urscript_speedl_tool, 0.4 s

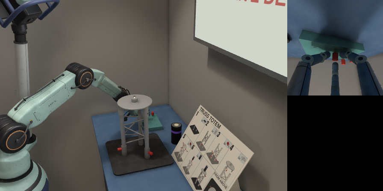R -18 805 1502, 55 77 33, -12 -31 94, 29, tips 0 -23 146, 19 11 147, -19 11 146. Base. Camera 858, -2 40 92, 100 4 0

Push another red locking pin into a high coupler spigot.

speedl(in_tool([0.000, 0.000, 0.000, 0.00, 0.00, 0.00]), a=5)
rq_move(225)
set_thumb([0.000, 0.015, 0.000])
set_index([-0.016, -0.009, -0.001])
set_middle([0.012, -0.010, 0.000])
set_base([0.000, 0.000, 0.000])
